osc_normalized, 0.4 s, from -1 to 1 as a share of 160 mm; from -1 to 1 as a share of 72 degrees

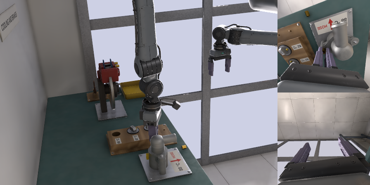R 391 30 140, 0 0 -100, 0 100 0, 94. L 27 588 97, 0 0 -100, -80 60 0, 12. Base. Camera -894 980 715, 86 -32 -40, -38 -92 -7

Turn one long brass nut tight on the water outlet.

[0.000, 0.000, 0.000, 0.000, 0.000, 0.000, -1.00, 0.000, -0.001, -0.002, 0.000, 0.000, -0.636, 0.99, 0.000, 0.000, 0.000]
